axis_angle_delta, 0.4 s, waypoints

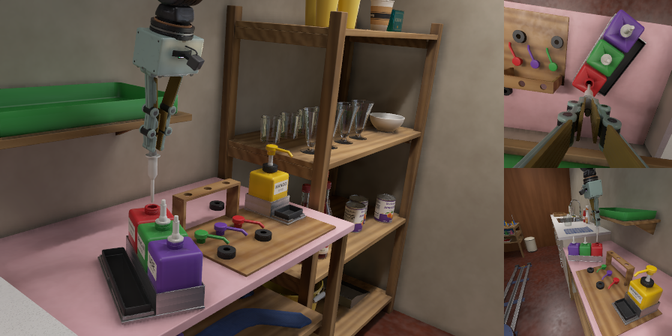R 987 115 306, 20 0 -98, 0 100 0, 11. Base. Camera 158 827 580, 58 -76 -29, -78 -63 7

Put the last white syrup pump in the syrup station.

position: 0.0 0.0 -7.3; rotation: 0.54 0.73 -0.42 0.1; gripper: 0.0
base: 0.0 0.0 0.0
